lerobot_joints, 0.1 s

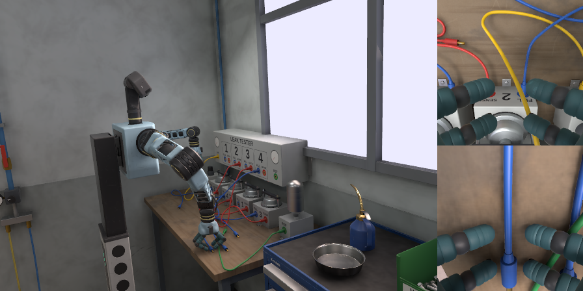R joints 52 85 -108 126 46 -51 67, 236 -335 -7, -1 -1 -100, 99 -16 -1, 23, tips 19 -20 109, 19 19 108, -19 19 109, -19 -20 109. L joints 59 63 -61 111 78 -96 -46, 442 281 202, 0 0 -100, 0 100 0, 24, tips 19 20 109, 19 -20 109, -19 -19 109, -19 20 110. Torso joints 825. Base. Camera -269 -1567 674, 42 89 -17, 90 -44 -7
{"right_j1.pos": 51.5, "right_j2.pos": 85.2, "right_j3.pos": -108.4, "right_j4.pos": 125.9, "right_j5.pos": 45.8, "right_j6.pos": -50.6, "right_j7.pos": 67.2, "right_grip.pos": 20, "right_thumb_x.pos": 18.6, "right_thumb_y.pos": -19.6, "right_thumb_z.pos": 108.7, "right_index_x.pos": 18.6, "right_index_y.pos": 19.5, "right_index_z.pos": 108.5, "right_middle_x.pos": -18.6, "right_middle_y.pos": 19.2, "right_middle_z.pos": 109.0, "right_ring_x.pos": -18.6, "right_ring_y.pos": -19.6, "right_ring_z.pos": 109.0, "left_j1.pos": 58.9, "left_j2.pos": 63.2, "left_j3.pos": -60.7, "left_j4.pos": 110.9, "left_j5.pos": 77.7, "left_j6.pos": -95.7, "left_j7.pos": -46.5, "left_grip.pos": 21, "left_thumb_x.pos": 18.6, "left_thumb_y.pos": 20.0, "left_thumb_z.pos": 109.3, "left_index_x.pos": 18.6, "left_index_y.pos": -19.9, "left_index_z.pos": 109.3, "left_middle_x.pos": -18.6, "left_middle_y.pos": -19.3, "left_middle_z.pos": 109.2, "left_ring_x.pos": -18.6, "left_ring_y.pos": 20.0, "left_ring_z.pos": 109.6, "t1.pos": 824.6, "forward.pos": 0.0, "left.pos": 0.0, "turn_left.pos": 0.0}

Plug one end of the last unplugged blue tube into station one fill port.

{"right_j1.pos": 51.0, "right_j2.pos": 84.4, "right_j3.pos": -108.6, "right_j4.pos": 124.9, "right_j5.pos": 45.3, "right_j6.pos": -50.0, "right_j7.pos": 67.6, "right_grip.pos": 20, "right_thumb_x.pos": 18.6, "right_thumb_y.pos": -17.6, "right_thumb_z.pos": 109.0, "right_index_x.pos": 18.6, "right_index_y.pos": 17.8, "right_index_z.pos": 108.8, "right_middle_x.pos": -18.6, "right_middle_y.pos": 16.9, "right_middle_z.pos": 109.0, "right_ring_x.pos": -18.6, "right_ring_y.pos": -17.1, "right_ring_z.pos": 108.9, "left_j1.pos": 59.0, "left_j2.pos": 62.9, "left_j3.pos": -60.8, "left_j4.pos": 110.6, "left_j5.pos": 77.6, "left_j6.pos": -95.8, "left_j7.pos": -46.5, "left_grip.pos": 21, "left_thumb_x.pos": 18.6, "left_thumb_y.pos": 20.0, "left_thumb_z.pos": 109.2, "left_index_x.pos": 18.6, "left_index_y.pos": -19.5, "left_index_z.pos": 109.2, "left_middle_x.pos": -18.6, "left_middle_y.pos": -19.8, "left_middle_z.pos": 109.3, "left_ring_x.pos": -18.6, "left_ring_y.pos": 20.5, "left_ring_z.pos": 109.8, "t1.pos": 824.2, "forward.pos": 0.2, "left.pos": 0.1, "turn_left.pos": 0.0}
